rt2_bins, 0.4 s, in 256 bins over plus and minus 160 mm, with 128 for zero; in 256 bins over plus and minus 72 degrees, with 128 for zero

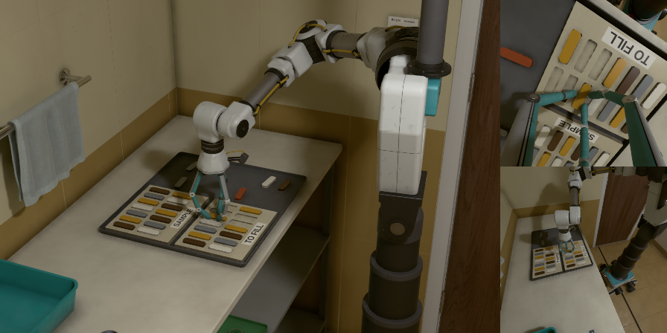R 508 -189 28, 0 0 -100, 14 99 0, 25, tips 0 -23 200, 14 10 198, -14 10 198. Base. Camera -88 1541 1188, 24 -84 -48, -96 -27 -1

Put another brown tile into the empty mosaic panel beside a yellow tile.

0 128 128 128 128 128 128 207 128 128 128 132 129 129 123 129 129 128 128 128
